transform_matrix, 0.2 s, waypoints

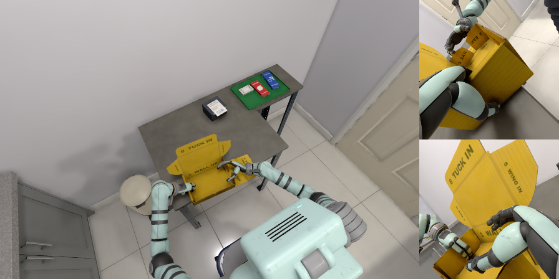R 476 -58 891, -9 99 -8, 99 10 10, 66, tips 12 -1 104, 18 78 105, 4 78 105. L 504 133 822, 6 -8 -99, 5 100 -8, 11, tips 13 -30 102, 18 -53 104, 3 -54 104. Base. Camera 132 133 1852, 49 -20 -85, -48 -88 -7
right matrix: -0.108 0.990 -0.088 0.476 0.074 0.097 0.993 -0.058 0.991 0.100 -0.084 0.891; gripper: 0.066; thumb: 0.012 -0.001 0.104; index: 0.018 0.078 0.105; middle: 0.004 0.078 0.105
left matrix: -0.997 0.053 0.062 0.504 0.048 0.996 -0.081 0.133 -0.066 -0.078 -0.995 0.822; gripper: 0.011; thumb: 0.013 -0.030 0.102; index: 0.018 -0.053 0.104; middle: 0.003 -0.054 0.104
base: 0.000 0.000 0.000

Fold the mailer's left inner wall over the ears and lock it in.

right matrix: -0.108 0.990 -0.089 0.476 0.075 0.097 0.992 -0.058 0.991 0.101 -0.085 0.891; thumb: 0.012 0.000 0.104; middle: 0.004 0.079 0.105
left matrix: -0.987 0.030 0.161 0.509 0.005 0.988 -0.154 0.135 -0.163 -0.151 -0.975 0.822; gripper: 0.000; thumb: 0.015 -0.049 0.094; index: 0.017 -0.040 0.099; middle: 0.003 -0.045 0.101
